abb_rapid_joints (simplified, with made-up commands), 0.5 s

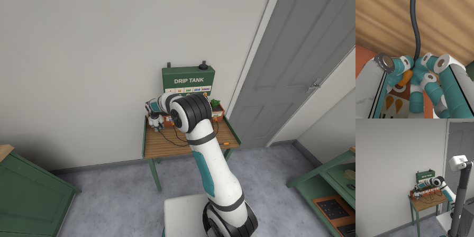R joints -24 37 88 -7 44 -38, 659 246 56, 20 0 -98, 40 91 8, 5, tips 0 -16 148, 14 -4 147, 4 2 149, -3 10 152, -22 -10 146. Torso joints 580. Base. Camera 24 177 732, 72 -10 -68, -14 -99 0
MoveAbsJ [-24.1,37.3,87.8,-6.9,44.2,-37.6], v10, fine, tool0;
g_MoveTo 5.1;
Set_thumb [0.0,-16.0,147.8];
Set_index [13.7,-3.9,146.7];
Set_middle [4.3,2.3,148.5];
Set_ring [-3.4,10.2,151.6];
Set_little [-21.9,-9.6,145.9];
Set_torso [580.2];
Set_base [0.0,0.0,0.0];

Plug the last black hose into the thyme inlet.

MoveAbsJ [-26.7,32.9,100.1,-35.3,23.3,-9.5], v300, fine, tool0;
g_MoveTo 1.3;
Set_thumb [0.0,-4.4,141.8];
Set_index [0.7,0.1,139.7];
Set_middle [-5.7,-8.2,140.5];
Set_ring [6.5,-9.2,140.6];
Set_little [-12.6,-3.6,141.0];
